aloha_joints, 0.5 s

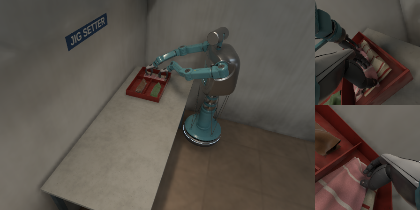R joints 76 19 -81 51 40 -55 62, 694 -207 30, 1 0 -100, 96 -28 1, 20, tips 15 29 124, 21 65 126, 4 64 125. L joints 72 -16 -89 52 32 -60 62, 537 -169 26, 2 0 -100, -94 33 -2, 46, tips 15 -16 124, 21 -77 125, 4 -77 125. Torso joints 296. Base. Camera 660 1740 1292, -3 -75 -66, -100 -1 6
[1.258, -0.286, -1.558, 0.907, 0.557, -1.047, 1.090, 0.48, 0.015, -0.016, 0.124, 0.021, -0.077, 0.125, 0.004, -0.077, 0.125, 1.326, 0.332, -1.422, 0.884, 0.699, -0.967, 1.076, 0.21, 0.015, 0.029, 0.124, 0.021, 0.065, 0.126, 0.004, 0.064, 0.125, 0.296, 0.000, 0.000, 0.000]

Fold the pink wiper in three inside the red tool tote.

[1.258, -0.286, -1.558, 0.907, 0.557, -1.047, 1.090, 0.49, 0.015, -0.016, 0.124, 0.021, -0.078, 0.125, 0.004, -0.078, 0.125, 1.332, 0.299, -1.411, 0.805, 0.728, -0.941, 1.026, 0.36, 0.015, 0.022, 0.124, 0.021, 0.072, 0.126, 0.004, 0.072, 0.125, 0.296, 0.000, 0.000, 0.000]
